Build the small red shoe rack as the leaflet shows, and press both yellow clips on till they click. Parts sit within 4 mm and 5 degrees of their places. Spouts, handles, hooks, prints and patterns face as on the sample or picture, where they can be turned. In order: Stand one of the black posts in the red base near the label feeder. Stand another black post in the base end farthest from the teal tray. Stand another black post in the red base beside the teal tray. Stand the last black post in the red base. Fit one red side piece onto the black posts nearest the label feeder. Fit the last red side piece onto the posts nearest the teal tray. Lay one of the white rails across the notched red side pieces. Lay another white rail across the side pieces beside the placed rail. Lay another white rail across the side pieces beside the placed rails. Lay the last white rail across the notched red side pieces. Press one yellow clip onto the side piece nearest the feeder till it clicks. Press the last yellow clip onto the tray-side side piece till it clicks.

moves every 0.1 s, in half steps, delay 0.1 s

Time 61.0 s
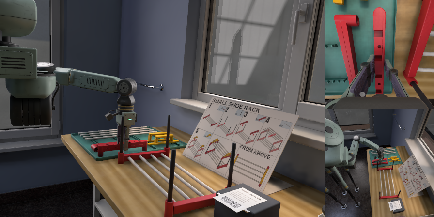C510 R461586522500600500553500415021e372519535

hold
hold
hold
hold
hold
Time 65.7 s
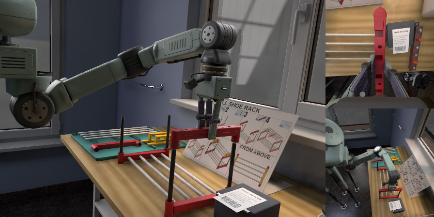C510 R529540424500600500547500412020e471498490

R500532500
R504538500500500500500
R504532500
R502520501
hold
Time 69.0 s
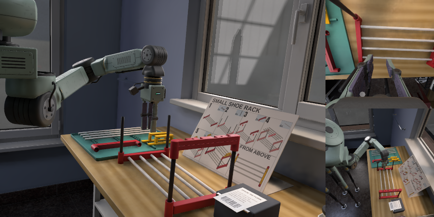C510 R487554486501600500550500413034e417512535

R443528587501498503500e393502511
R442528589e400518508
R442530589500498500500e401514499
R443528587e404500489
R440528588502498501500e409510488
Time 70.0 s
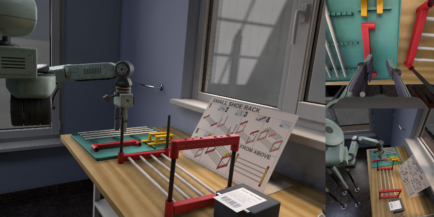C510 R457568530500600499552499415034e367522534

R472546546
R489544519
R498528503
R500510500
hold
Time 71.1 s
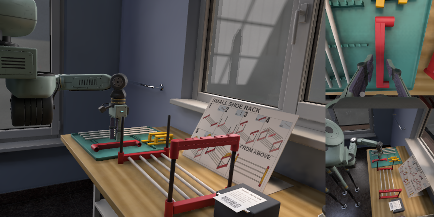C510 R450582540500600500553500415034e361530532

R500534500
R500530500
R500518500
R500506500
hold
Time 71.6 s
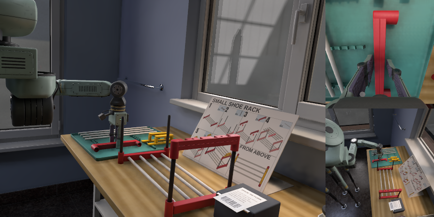C510 R450590540500600500553500415034e360534532

R500500500500500500466
hold
hold
hold
hold
hold
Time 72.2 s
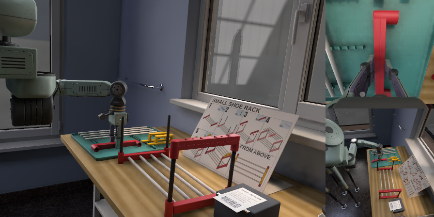C510 R450590540500600500553500415024e360534532

hold
hold
hold
hold
R500476500
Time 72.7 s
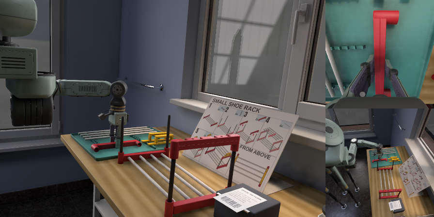C510 R450590540500600500553500415023e360534532

R500452500498498499500
R501434498492490502500
R502432497486480503500
R503444495483472506500
R502460497480468507500
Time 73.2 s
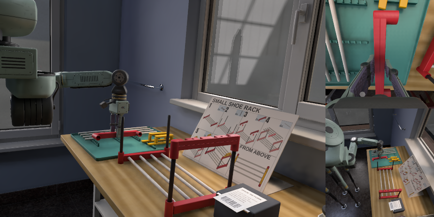C510 R450576539499600493561495421023e362528532

R505468496478468505500e517478503
R503468495477468507500e511456497
R503470495479468508500e509458496
R505470496479468508500e510476499
R506470494479468508500
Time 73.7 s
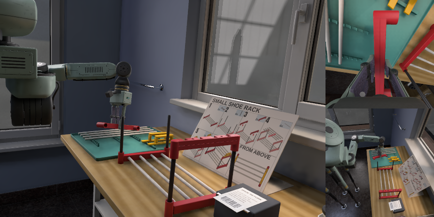C510 R451568538498596473582486445023e366520533

R506468494479468508500
R506468494479468511500
R504470493480468514500
R507470492480468514500
R507470492480470514500
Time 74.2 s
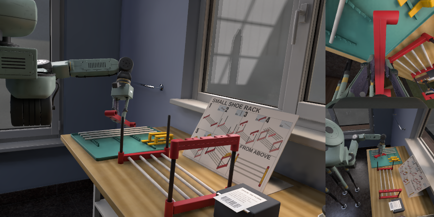C510 R453559536500589454596487475023e369517533

R507470492480470514500
R508472491479470515500
R508472491479470515500e512484500
R510474492479472515500
R510474492478472517500
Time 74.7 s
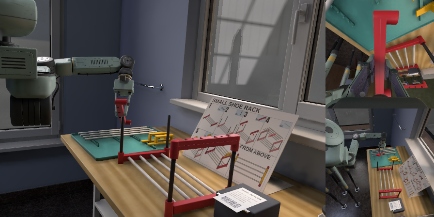C510 R455552534503579438600499504023e372514533

R508476491480472518500
R508476491479472520500
R511476490479474520500
R512478491479474520500
R511480490479474520500
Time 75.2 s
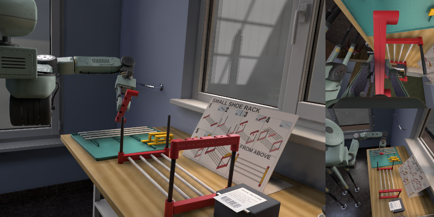C510 R458545532508566425594519527023e374512534

R511478490479474520500
R512478488478476522500
R512480488478476522500
R513482489478478522500
R514482488477478523500
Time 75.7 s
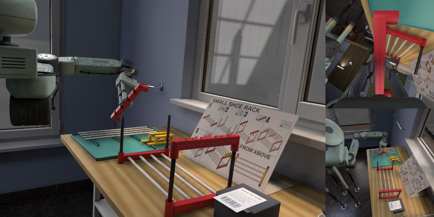C510 R461540529515552416580544541023e375510533

R514484488477478523500
R514486488477478523500
R514484488477478523500
R516486484476480525500
R517488483476480525500e498492496
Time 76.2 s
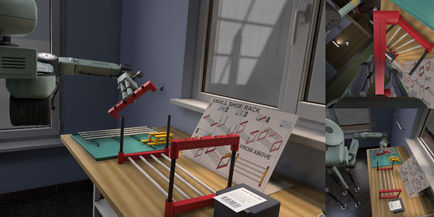C510 R465535526523537410559569543023e375510533

R522490483474482524500e497498498
R523490481475482522500e495508501
R525492478474482524500
R525494478473484526500
R528496477474484524500
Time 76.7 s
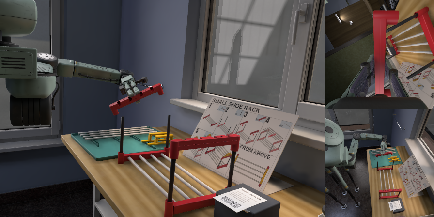C510 R471533520532520407534588531023e374510533

R532498475474484524500
R533500473473486526500e501494498
R531500472473486526500e501494498
R533502473474486524500e501496498
R528508477476486521500
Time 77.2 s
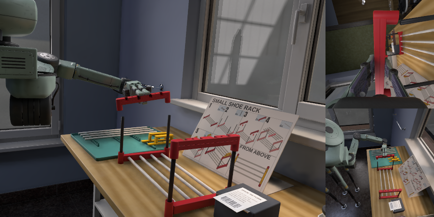C510 R480533513541505409509599510023e374510533

R519524484485490514500
R510536492491494507500
R504528498
R500512500499500502500
hold
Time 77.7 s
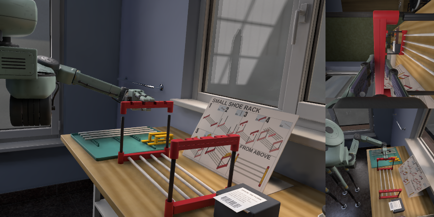C510 R483539510547499412500600499023e374513534

hold
hold
R500512500
R498524499e502508504
R498530499e504510505
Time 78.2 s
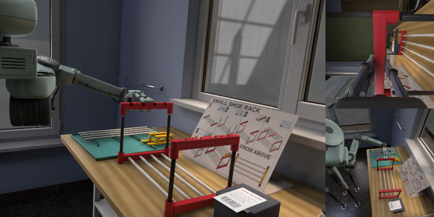C510 R483541510546500411500600500023e374514534

R498530499e504512505
R500530500
R502536501503500502500
R502530501
hold
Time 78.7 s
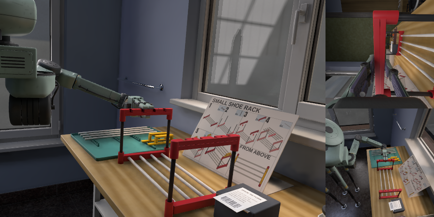C510 R483546510546499411500600499024e375517535

hold
hold
R499506502
R499502502502500501515
hold
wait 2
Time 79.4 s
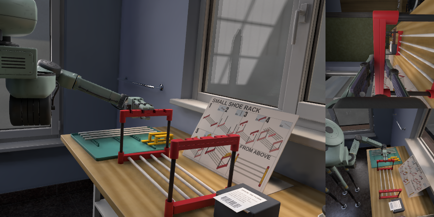C510 R483547510546499411500600499025e375517535

hold
hold
hold
hold
R489500522
R478500545502500501485
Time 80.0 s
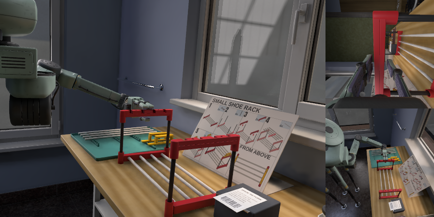C510 R483547510546500411500600500038e375517535

R467506567509498505500e496486495
R465512574517498510500e501474494
R470518566527500514500e505464491
R478522552532500517500e503466490
R481522547534498521500e497480493
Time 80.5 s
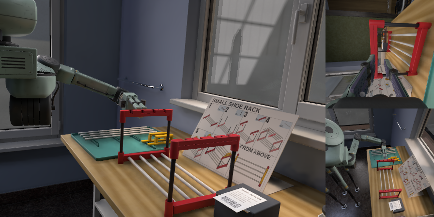C510 R474550528547517413492599515023e374513534

R481524547534498521500e491492495
R481524547534498521500e496490495
R480522544534498521500e497486493
R479522546535498519500e496490495
R480524549535498519500e495496497
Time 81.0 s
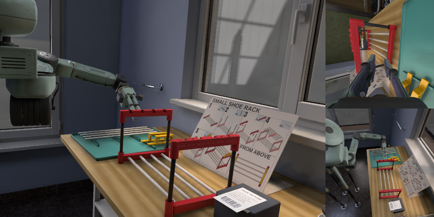C510 R469556540542551425473586543023e373509532

R480524549534498521500e497498498
R481522547534498521500e499494497
R481522547537498520500e499494497
R480522549537498520500e499494497
R479522546534496521500e501494498
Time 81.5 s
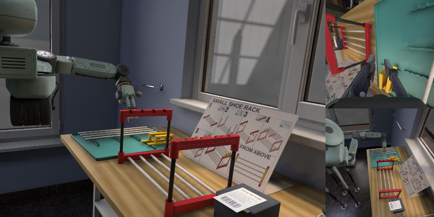C510 R464562552532577444459564565023e373508532

R478522548534496521500e502498501
R481522547534498521500e502502501
R480522549534498521500e504498500
R480522549535498519500e503502502
R480522549535498519500e503498499
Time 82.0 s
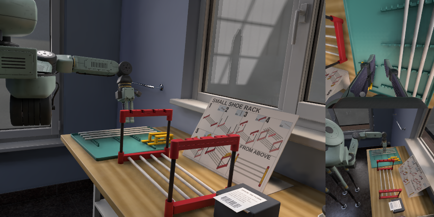C510 R458568566514596475447529580023e373508532

R479528546533498520500e504498500
R481534543531498519500e504508505
R488544528521498512500e500520507
R496548511510500506500
R499530502
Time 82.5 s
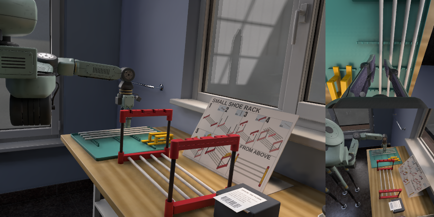C510 R453578576500600499444501583023e374510533

hold
hold
R500500500
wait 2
R500518500
R500536500
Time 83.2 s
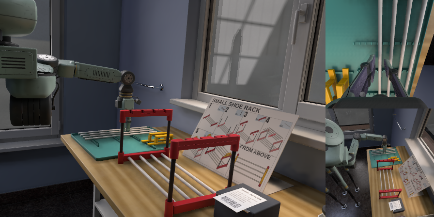C510 R453580576500600500444500583023e374511533

R502542501
R502536501501500498500
R500522500
hold
hold
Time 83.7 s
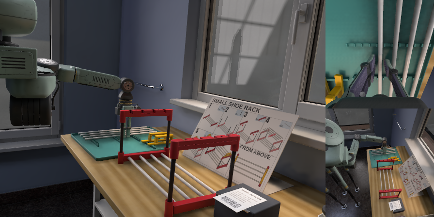C510 R453589576500600500444500583023e374516535

R500500500500500500477
hold
hold
hold
hold
hold
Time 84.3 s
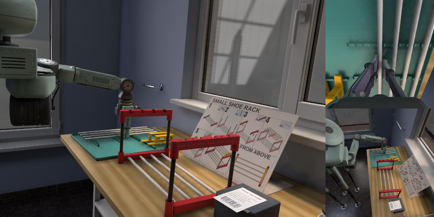C510 R453589576500600500444500583010e374516535

hold
hold
hold
hold
R500476500
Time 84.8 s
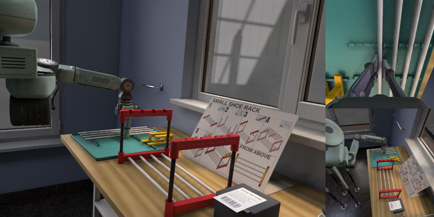C510 R453589576500600500444500583010e374516535

R502452497500502500500
R516428484500510500500
R531418467500520500500
R550418451500528500500
R558430442500534500500e533486503
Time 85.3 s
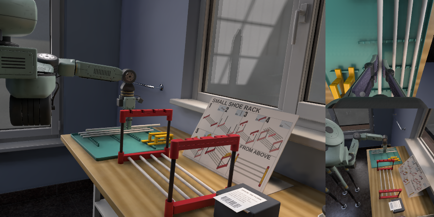C510 R457575572501600500450500587009e375509533

R561434437498536499500e534504509
R562434435498538499500e543496507
R563434438500538500500
R563432438500538500500
R563432438498536499500
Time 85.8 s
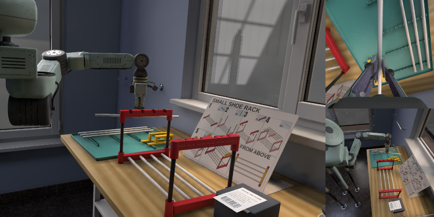C510 R473557556501600500482500598009e386505534

R560434438498536499500
R562432435498538499500
R563436433500538500500
R561446429500536500500
R557454425501536498500
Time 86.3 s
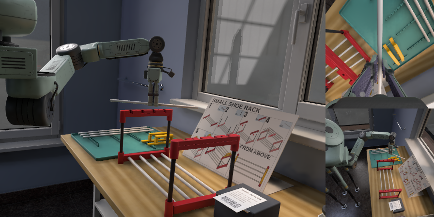C510 R489541541501600499513501599009e402498532

R554466414499540497500
R550478409498540499500
R545492406500538500500
R544500400500536500500
R541504396499538497500
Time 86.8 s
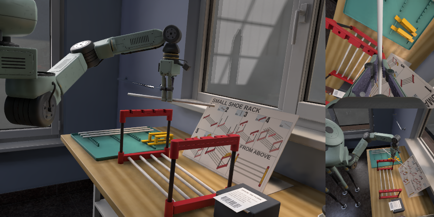C510 R505532517501600499550501586009e418495528

R540504398499538497500
R541504401498536499500
R542504399498536499500
R540504398498536499500
R536506405500534500500
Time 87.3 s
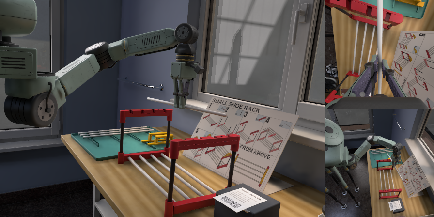C510 R516533489501600498577500564009e435496522

R528514430500526500500
R515520463498514499500
R507516485498506499500
hold
hold
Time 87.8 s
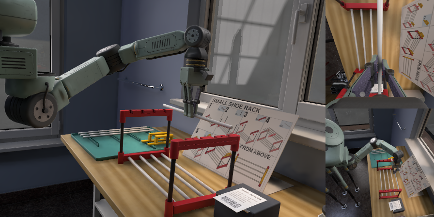C510 R523536474501600498588500547009e446497517

hold
hold
R500510500
R499518502
R497520505
R497516505
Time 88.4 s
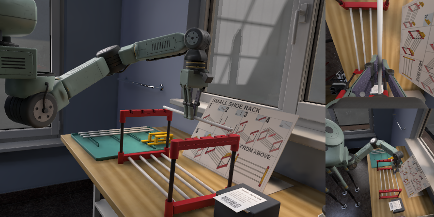C510 R523539474501600498588500547009e446498518

R498516503503500499500
R500518500504500500500
R500512500503500502500
hold
hold
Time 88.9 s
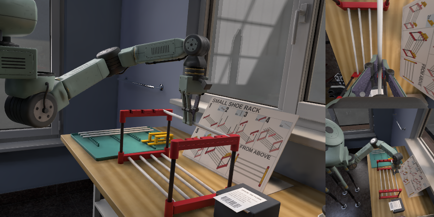C510 R522543474500600500588500547009e446500518

R500500500500500500514
hold
hold
hold
hold
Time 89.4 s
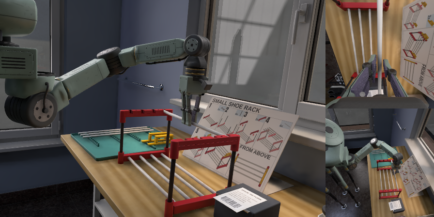C510 R522543474500600500588500547018e446500518

hold
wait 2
R500476500
R496454507500498500500
R479450532500488500500
R458462561500476500500
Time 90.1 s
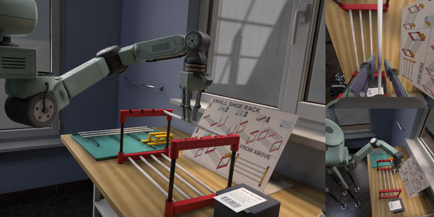C510 R522538475500600500588500547024e445498517

R446482582500468500500
R440496592500462500500
R439502594500462500500
R440504592502462501500
R439504594501462503500
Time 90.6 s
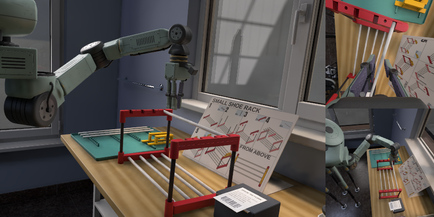C510 R508534495501600500571499571024e426495526

R439504594499462502500
R438506596500462500500
R437510593502462501500
R439518589501462503500e429502506
R441526591499460502500
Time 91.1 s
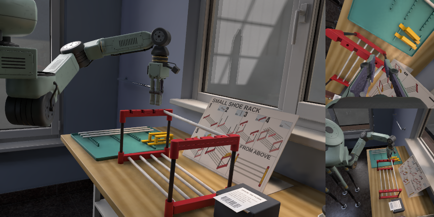C510 R491535520501600500542500591024e404497531

R445536588500462500500
R444544585502462501500
R445550584502462501500
R446554582500460500500
R446556582500460500500
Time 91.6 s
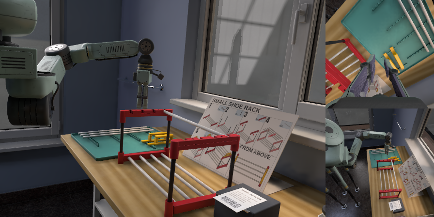C510 R475545543500600500507500600024e388501532

R446556582502462501500
R447554580502462501500
R449554581503462499500
R447554580500462500500
R447556580500462500500
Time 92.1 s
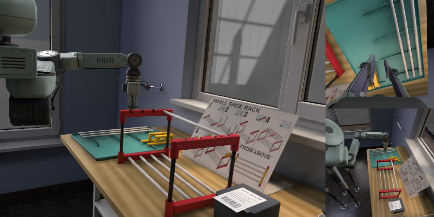C510 R461560565500600500471500596024e377508533

R450560575502464501500
R456564565502470501500
R474560540502482501500
R491550515501492498500
R498528503
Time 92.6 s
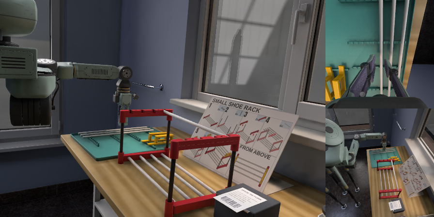C510 R449576583500600499445500583024e373516534

R500508500
hold
hold
hold
R500518500502500501500
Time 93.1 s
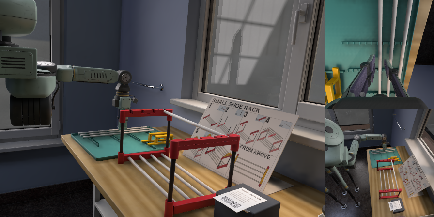C510 R449580583500600500444500583024e372518535

R500536500
R500544500
R502536501
R500522500
hold
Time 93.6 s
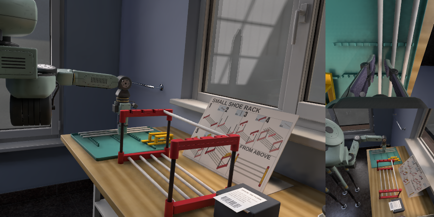C510 R449588583500600500444500583024e372521535

hold
R500498500500500500476
hold
hold
hold
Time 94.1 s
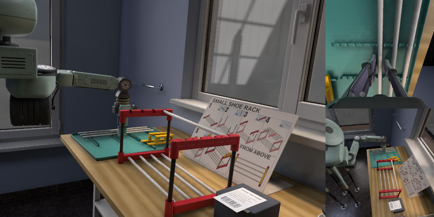C510 R449589583500600500444500583020e372522535

hold
hold
hold
hold
hold
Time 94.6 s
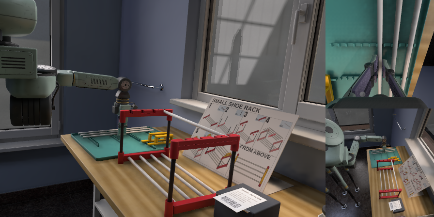C510 R449589583500600500444500583010e372522535

hold
R500478500
R504454498500502500500
R514430485500508500500
R527422467500518500500
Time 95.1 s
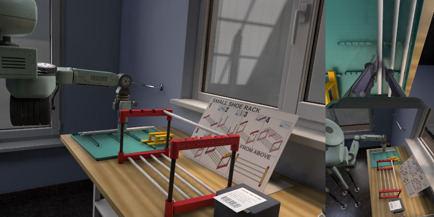C510 R449583583500600500445500583009e372520535

R540424449500526500500
R550432437500532500500
R555436432498534499500
R557438432498534499500
R555438432497534501500
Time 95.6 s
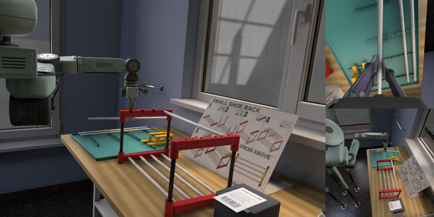C510 R460565570500600501466499594009e377510534

R555436432500534500500
R556436431500534500500
R555438432498534499500
R556436433498536499500
R555438432498534499500
